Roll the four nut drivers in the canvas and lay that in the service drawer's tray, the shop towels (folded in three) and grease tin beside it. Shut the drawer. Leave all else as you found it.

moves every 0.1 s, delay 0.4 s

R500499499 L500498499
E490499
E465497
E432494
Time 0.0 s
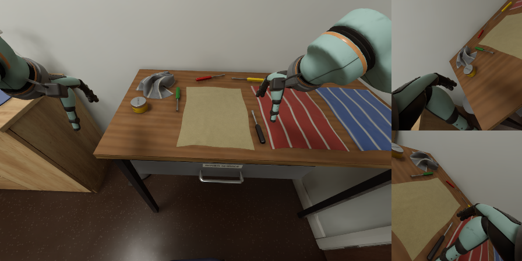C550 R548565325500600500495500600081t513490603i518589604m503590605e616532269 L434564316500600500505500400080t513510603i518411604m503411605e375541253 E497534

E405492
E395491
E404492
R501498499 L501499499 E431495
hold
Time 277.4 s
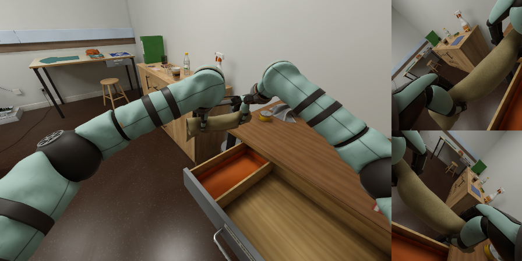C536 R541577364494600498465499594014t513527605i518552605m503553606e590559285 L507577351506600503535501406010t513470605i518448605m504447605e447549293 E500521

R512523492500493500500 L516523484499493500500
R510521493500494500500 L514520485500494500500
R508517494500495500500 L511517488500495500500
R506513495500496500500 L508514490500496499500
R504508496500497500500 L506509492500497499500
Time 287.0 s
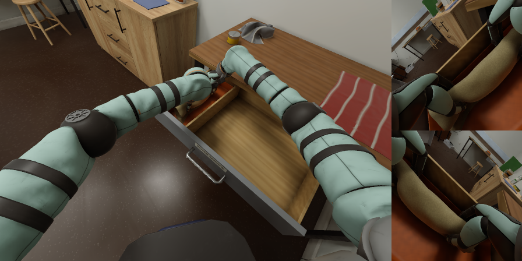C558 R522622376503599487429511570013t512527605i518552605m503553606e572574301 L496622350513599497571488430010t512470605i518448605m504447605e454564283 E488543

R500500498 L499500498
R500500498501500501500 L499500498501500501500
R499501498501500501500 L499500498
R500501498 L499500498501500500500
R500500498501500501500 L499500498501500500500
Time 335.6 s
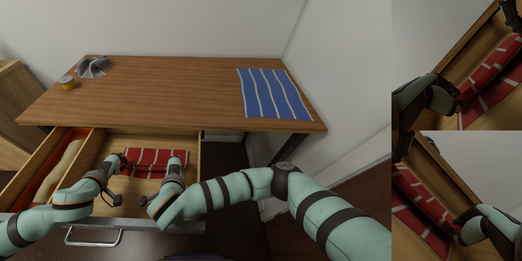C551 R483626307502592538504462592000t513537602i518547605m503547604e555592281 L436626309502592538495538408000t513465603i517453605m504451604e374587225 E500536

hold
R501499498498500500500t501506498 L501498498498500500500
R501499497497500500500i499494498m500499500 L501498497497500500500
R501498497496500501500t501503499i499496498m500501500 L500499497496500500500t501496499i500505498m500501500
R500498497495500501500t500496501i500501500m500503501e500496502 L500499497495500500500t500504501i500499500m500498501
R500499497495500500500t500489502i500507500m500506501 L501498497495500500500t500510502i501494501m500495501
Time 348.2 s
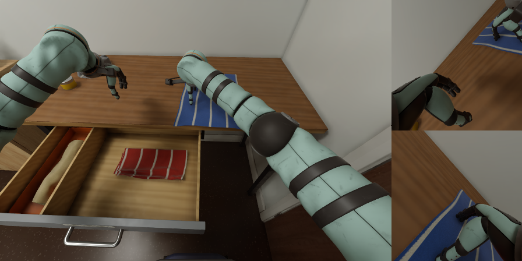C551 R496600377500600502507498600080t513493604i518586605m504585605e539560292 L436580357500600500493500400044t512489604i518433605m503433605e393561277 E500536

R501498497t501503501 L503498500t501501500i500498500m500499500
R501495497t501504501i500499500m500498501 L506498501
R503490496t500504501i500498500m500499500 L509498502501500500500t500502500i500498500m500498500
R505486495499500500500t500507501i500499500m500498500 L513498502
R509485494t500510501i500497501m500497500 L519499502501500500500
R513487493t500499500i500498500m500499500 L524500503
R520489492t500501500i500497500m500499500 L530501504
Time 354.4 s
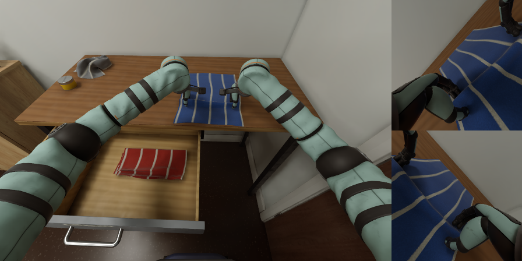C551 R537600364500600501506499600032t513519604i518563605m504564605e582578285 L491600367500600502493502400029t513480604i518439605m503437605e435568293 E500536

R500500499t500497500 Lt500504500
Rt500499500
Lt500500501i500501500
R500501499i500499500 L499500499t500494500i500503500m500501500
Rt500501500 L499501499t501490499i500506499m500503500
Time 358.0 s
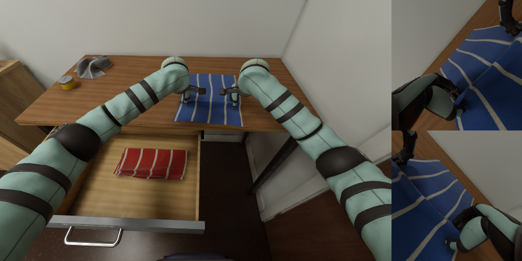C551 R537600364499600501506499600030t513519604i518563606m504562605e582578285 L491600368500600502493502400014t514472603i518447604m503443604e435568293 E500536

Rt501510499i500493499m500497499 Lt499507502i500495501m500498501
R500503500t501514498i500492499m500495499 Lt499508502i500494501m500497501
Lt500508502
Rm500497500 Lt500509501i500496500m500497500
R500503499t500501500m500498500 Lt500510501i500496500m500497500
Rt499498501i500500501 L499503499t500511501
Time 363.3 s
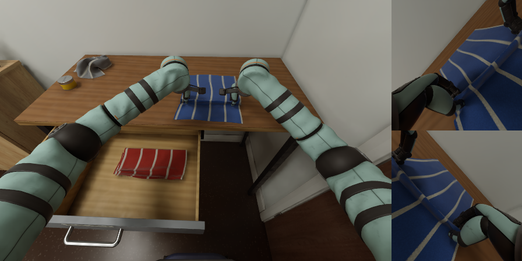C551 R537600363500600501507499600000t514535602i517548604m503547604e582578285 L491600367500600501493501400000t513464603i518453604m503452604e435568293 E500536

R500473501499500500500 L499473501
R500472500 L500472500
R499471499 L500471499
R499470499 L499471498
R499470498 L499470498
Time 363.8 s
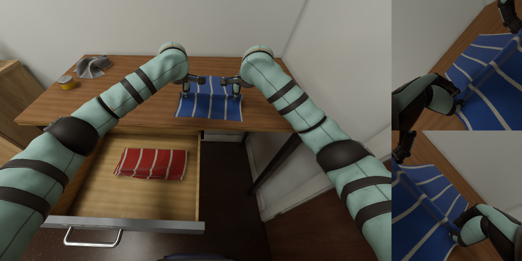C551 R537589364500600500508500600000t514535602i517548604m503547604e580572288 L491589367500600500492500400000t513464603i518453604m503452604e436562294 E500536

R499469498 L499468498
R499467498 L499468498
R499468498 L499469498
R499470497 L499470497
R499472497 L498472497
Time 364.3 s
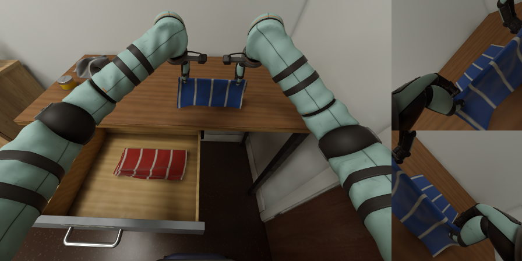C551 R537574364500600499508501600000t514535602i517548604m503547604e578563291 L491574368500600500492500400000t513464603i518453604m503452604e438553295 E500536

R498475496 L497475496
R495478494 L495478494
R492480491 L493480490500499501500
R488481486 L488482485
R484482482500499499500 L484482481
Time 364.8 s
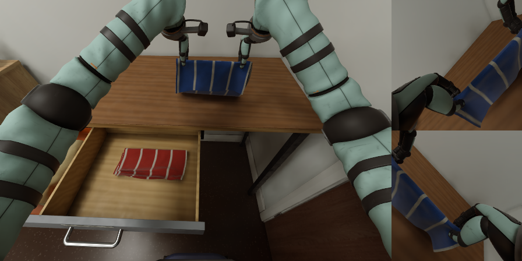C551 R537558363500600499508501600000t514535602i517548604m503547604e576554293 L490558367500600500492500400000t513464603i518453604m503452604e440544296 E500536

R480482479 L480483478
R478484476 L477484475499499499500e474495496
R477486475500499501500 L476486473
R477488474e499484500 L476488473499499500500
R478491475499499500500e501480499 L478492474
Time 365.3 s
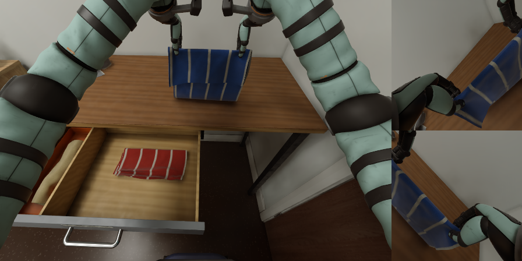C551 R529547356501600500507500600000t514535602i517548604m503547604e573547294 L483547359500600501493500400000t513464603i518453604m503452604e432541295 E500536

R479494476 L478495475
R478496476 L478497476
R477498476e496484499 L478499476499499500500
R477499476e494484499 L476500475
R476500475e492487499 L475500474
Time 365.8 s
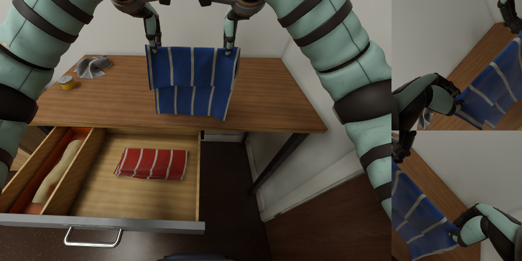C551 R518543344501600500506500600000t514535602i517548604m503547604e573538294 L472543347500600500494500400000t513464603i518452604m503452604e415539291 E500536

R475500474e487489500 L474499474
R474500474e484489500 L474500473
R475500474 L475501473
R476500474500499500500 L475501474
R477501475 L477501475
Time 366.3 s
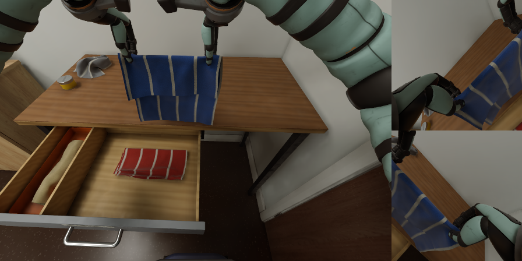C551 R505543331501600500506500600000t514535602i517548604m503547604e569529293 L459543334500600501495501400000t513464603i518452604m503452604e399538282 E500536

R479501477 L479502476
R482502478 L482502478
R486502480 L485502480e486503482
R490502482 L489503483
R493503485e495492497 L492503486
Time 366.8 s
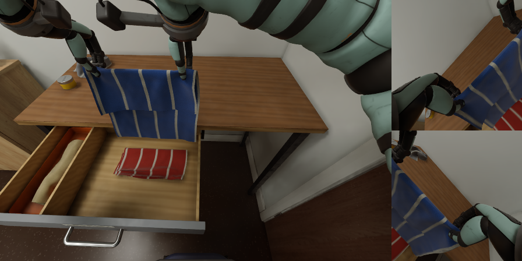C551 R490544317501600500505500600000t514535602i517548604m503547604e561521292 L444544319500600500495500400000t513464603i518452604m503452604e384537269 E500536

R496505487 L496505487
R498507488 L498507488
R498510489 L498510489
R499513490 L498513489
R499515490 L499515490
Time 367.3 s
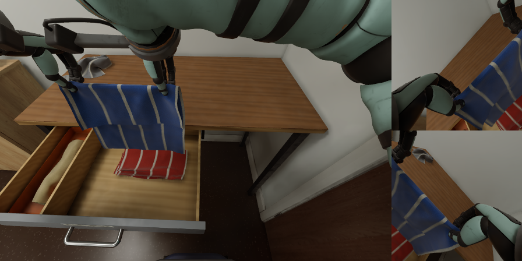C551 R485546309501600500505500600000t514535602i517548604m503547604e557515290 L438546311500600500495500400000t513464603i518452604m503452604e377538259 E500536

R499515491 L500515491e496511494
R500514492 L500514492
R500512493 L500512493
R500509495e499511504 L500509495
R501505496 L500505497
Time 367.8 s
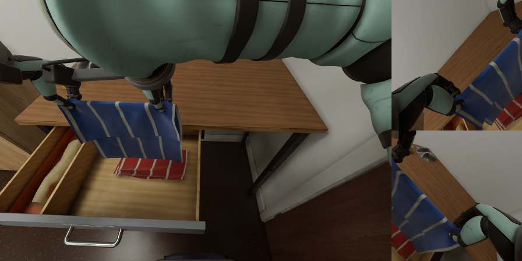C551 R483554304501600500505500600000t514535602i517548604m503547604e555517290 L437554306500600500495500400000t513464603i518452604m503452604e374541253 E500536

hold
R501499499
hold
hold
hold
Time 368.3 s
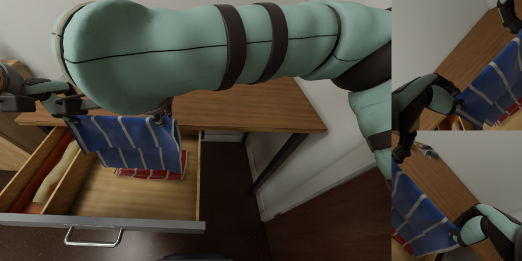C551 R483560301501600499505500600000t514535602i517548604m503547604e555520291 L436560304500600499495500400000t513464603i518452604m503452604e372544251 E500536

hold
R502499499 L502498499
hold
L502499499
hold
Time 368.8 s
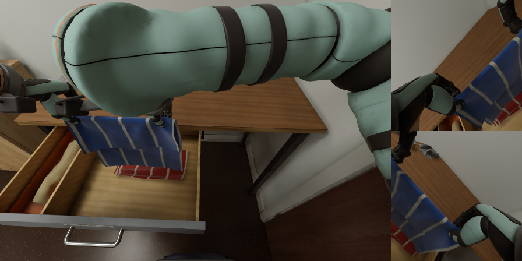C551 R483560302501600499505501600000t514535602i517548604m503547604e555520291 L436560304500600499495499400000t513464603i518452604m503452604e372544251 E500536

hold
hold
hold
hold
hold
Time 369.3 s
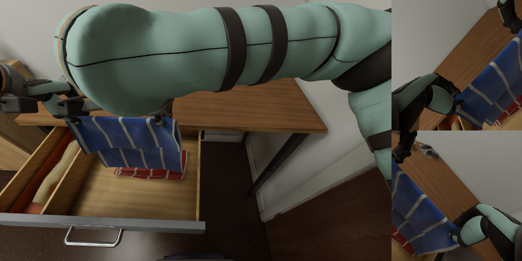C551 R483560302501600499505501600000t514535602i517548604m503547604e555520292 L436560304500600499495499400000t513464603i518452604m503452604e373544251 E500536

R502500498500500501500 L501500498
R501502497 L501502497
R501505495 L501504495
R501507494 L501507494
R501509494 L501509494
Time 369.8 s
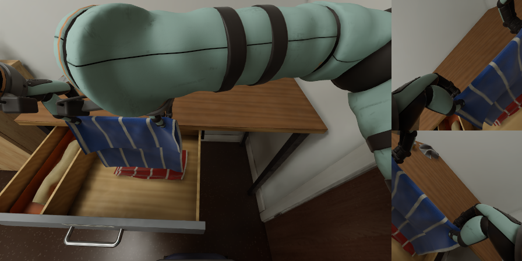C551 R483560301500600499505501600000t514535602i517548604m503547604e555520292 L436560304500600499495499400000t513464603i518452604m503452604e373544251 E500536

R500511494 L501510494501499501500
R501512495 L501511495e499511499
R501511497501500501500 L500512497
R501512502 L501512502
R501512506 L502512506
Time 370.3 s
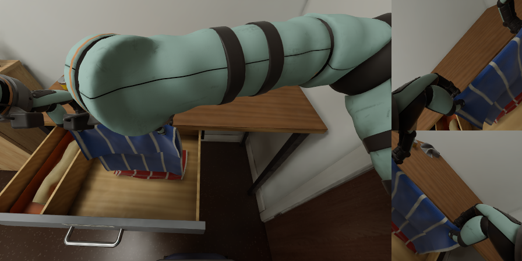C551 R483565299500600499505501600000t514535602i517548604m503547604e555522292 L436565302500600500496500400000t513464603i518452604m503452604e371546249 E500536

R502511509e502520505 L501510509
R502508510 L501508510
R502506511 L502506511500500500500
R502506512 L502506511
R502508512 L501507512
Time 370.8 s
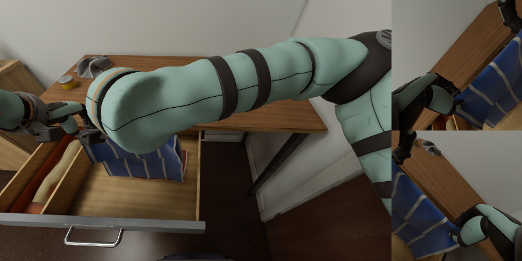C551 R483572301499600500505500600000t514535602i517548604m503547604e555529294 L436572304500600500496500400000t513464603i518452604m503452604e372552250 E500536

R501509512 L502509512
R501510512501500500500 L502510512501500500500e507520507
R502511513 L501511512502500500500e508522506
R502511512502500500500 L501511513
R502511512e502522501 L502511513502500500500
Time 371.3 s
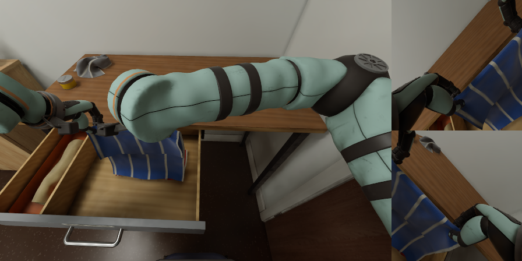C551 R483577308499600500505500600000t514535602i517548604m503547604e557536295 L437577311500600500496500400000t513464603i518452604m503452604e374559254 E500536

R501511512502500500500 L502510512
R501511511502500500500 L501510511502500500500
R502510511503500500500 L501509510503500500500
R502508511 L502508511503500500500
R502508511503500500500 L502508511503500501500
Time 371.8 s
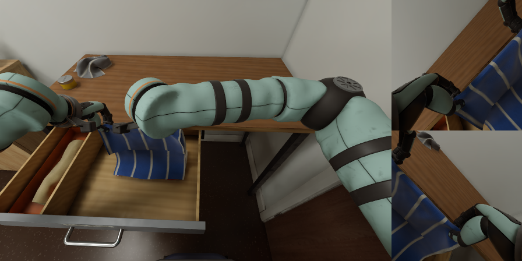C551 R484584316500600502505498600000t514535602i517548604m503547604e557546296 L437584318500600502495502400000t513464603i518452604m503452604e378568256 E500536

R501508511505500501500 L502509511504500500500
R501508510505500500500 L501508511505500500500
R501507510505500500500 L501507510506500500500
R502507508505500500500 L501507508506500500500
R502507506506499500500 L501506507506500500500
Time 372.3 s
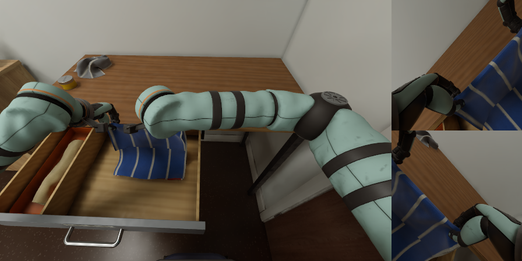C551 R484590323500600508505492600000t514535602i517548604m503547604e558552295 L437590325500600507495507400000t513464603i518452604m503452604e381576257 E500536

R501506504506499500500 L501505504506500500500e506516495
R501505502507500500500 L502505502506500500500e505516493
R501504500508501500500 L501505500507500500500e502513490
R501504497508500500500 L501503497509500499500e500512487
R501503495509500500500 L501502495510500499500
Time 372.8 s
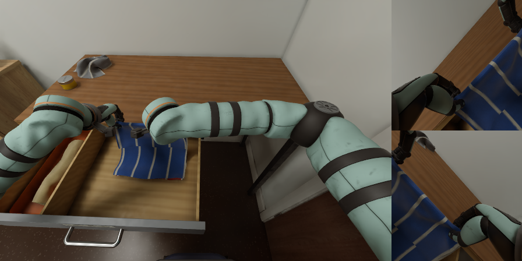C551 R484595328500599517504483598000t514535602i517548604m503547604e558557295 L438595330500598517495517402000t513464602i518452604m503452604e383583255 E500536

R501503495510500500500 L501503495510500500500
R500503494510500500500 L501504495510500500500
R501504494509500499500 L501504494509500500500
R501505492507500499500 L500505492507500500500
R500507490506500500500 L500506491506500500500
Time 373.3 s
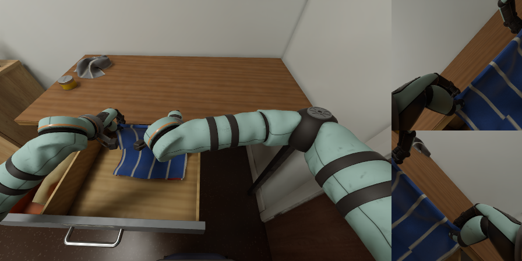C551 R484598328501594533504467594000t514535602i517548604m503547604e558560295 L438598330501594533496533406000t513464602i518452604m503452604e383590247 E500536

R500508488505500500500 L501507488505500500500
R500508486504500500500 L501509486504500500500
R501510485503500500500 L500510486503500500500
R501511485 L500511485502500500500
R500513484 L500512484
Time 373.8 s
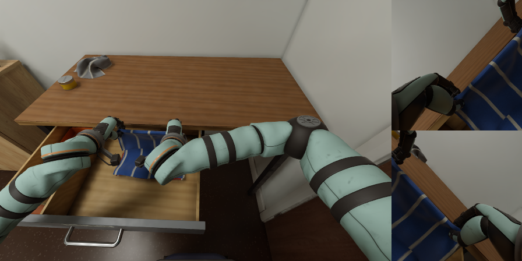C551 R484602324501589545504454589000t514535602i517548604m503547604e556566293 L438601326502589545496545411000t513464602i518452604m503452604e383595238 E500536

R500514484499500500500e498526491 L500514484499500500500
R500513486498500500500e500530488 L500513486497500500500
R500510489498501500500e500524489 L501510489
R501505493e500512493 L501505493499500500500
Re501503498
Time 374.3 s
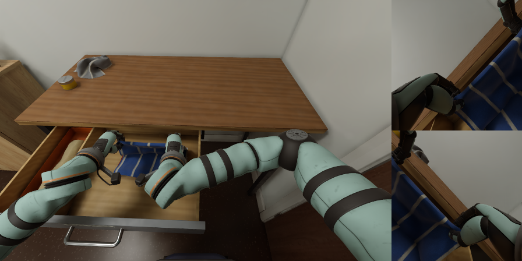C551 R483609315501588547504453588000t514535602i517548604m503547604e555576290 L437609318502588547496547412000t513464602i518452604m503452604e383599227 E500536

hold
hold
hold
hold
hold
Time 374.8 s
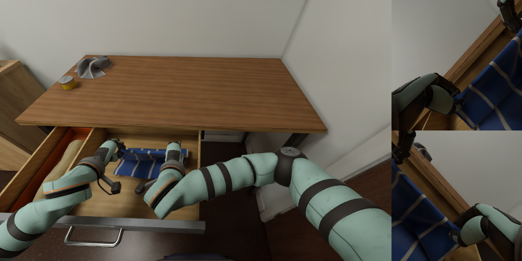C551 R483612313502589546504454589000t514535602i517548604m503547604e555583287 L437612316502589546496546411000t513464602i518452604m503452604e383599224 E500536

hold
hold
hold
hold
hold
L501498499
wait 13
Le497497504
Le488484510
Le481470517
L501498499e480463519
Le483463520
Le487465519
hold
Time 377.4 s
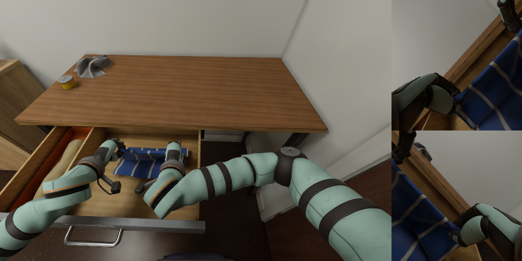C551 R483612313502589546504454589000t514535602i517548604m503547604e555583287 L437612315502589546496546411000t513464602i518452604m503452604e378592227 E500536

L500498499e498491505
L500499499499500500500
L501498499
hold
hold
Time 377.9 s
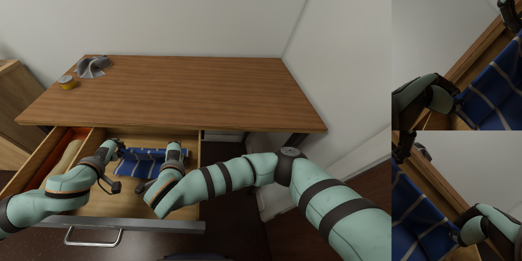C551 R483612313502589546504454589000t514535602i517548604m503547604e555583287 L437612315502589546496546411000t513464602i518452604m503452604e372579234 E500536

hold
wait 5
R501503494499499500500e501508496 L500503495
R501508490498499500500e501518490 L500508490499500500500
R501511486498500501500e500523486 L500512486498500500500
R500513485498500501500e500523484 L500513485497500501500
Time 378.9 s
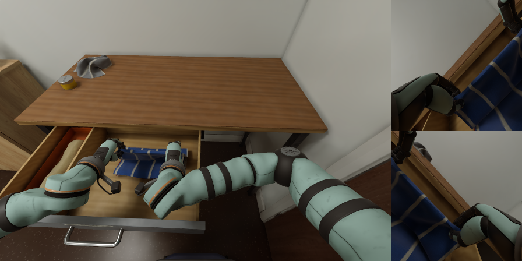C551 R483612313502589546504454589000t514535602i517548604m503547604e555583287 L437612315502589545496545411000t513464602i518452604m503452604e372578234 E500536

R500512486498500500500e499521484 L500512486497500501500
R501510488497500500500e499517486 L500509488497500500500
R501508489497500500500 L500508489497500500500
R500507490498500500500 L500507491497500500500
R500506493498500500500 L500506493
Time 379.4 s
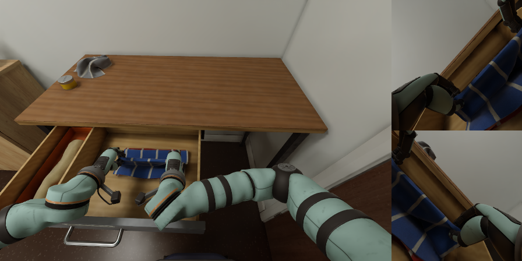C551 R483619306501591541504459591000t514535602i517548604m503547604e556595279 L437619308502591541496541409000t513464602i518452604m503452604e372580230 E500536

R501503495 L501503495499500500500
R501501497 L501501497
hold
R501498499
hold
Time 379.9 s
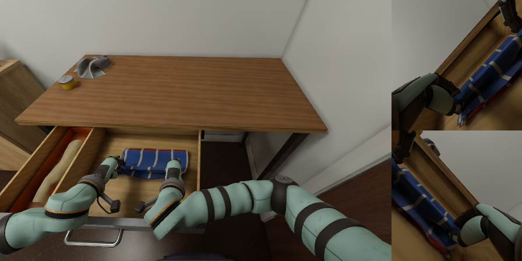C551 R483623303501593538504462592000t514535602i517548604m503547604e555600275 L436623305502593538496538408000t513464602i518452604m503452604e372580227 E500536

hold
R501499499498500500500 L501498499498500501500
R501498498496500501500 L501498498496500501500
R501498497494500501500t500504499i500496499m500499500 L500498498494500500500t500497499i499504499
R501498497494500500500t499496501i501501500m500503500 L500497497494500500500t500504501i500499500m500498501
R501498497494500500500t499490502i501505501m500506501 L501497497495500501500t499511502i500494501m500495501
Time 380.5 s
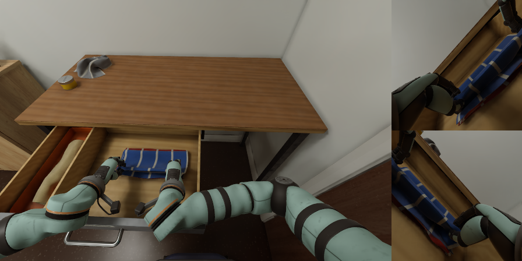C551 R483623302501593537504463593000t514535602i517548604m503547604e555600275 L436623305501593536496536407000t513464602i518452604m503452604e372580228 E500536

R501498497495500500500i501504501 L501498497495500501500i500495501m500496501
R500498497496500500500t500489501i500508501m500508501 L501498496495500500500t500512501i500492501m500493501
R500498496497500501500t500496500i500503500m500502500 L500498496496500500500t500504500i500498500m500498500
R501498496497500501500t500493500i500507500m500506500e499499501 L500498497497500500500t500507500i500494500m500493500
R501498496496500500500t500498500i500502500m500502500e499500500 L501497496497500500500t500502500i500498500m500498500
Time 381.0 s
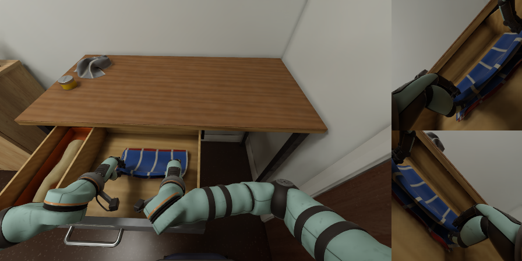C551 R483623301501596526504474596011t513528604i518551605m503552605e555602273 L436623303501596527496527404010t513471604i518448605m503448605e371578231 E500536

R501498496496500500500t500494500i500506500m500506500e498502498 L501497495496500500500t500506500i500494500m500494500
R500498495496500500500t500498500i500502500m500502500e498502497 L501498495496500501500t500502500i500498500m500498500
R500498493495500500500t500496500i500504500m500504500e497504496 L501498494495500501500t500504500i500496500m500496500
R501498492495500500500i500502500e497505495 L500498492494500500500m500498500
R501498491495500501500t500497500i500502500e497506493 L500498492494500500500t500503500m500498500
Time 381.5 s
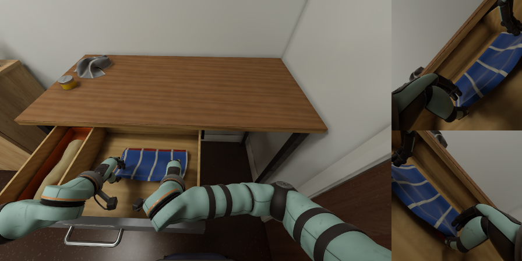C551 R483623299500598519504481598025t513521604i518558605m503558605e554603272 L436623301501598520496520402024t513479604i518442605m503442605e370575232 E500536

R500498491495500501500e496506492 L501498492495500500500i500499500
R500498492495500500500e495505493 L501498491495500500500
R501498493496500500500e495505493 L500497492496500501500
R501497494497500500500e496505494 L500496494497500501500
R501495496497501500500e495504495 L501495496497500500500e500500501
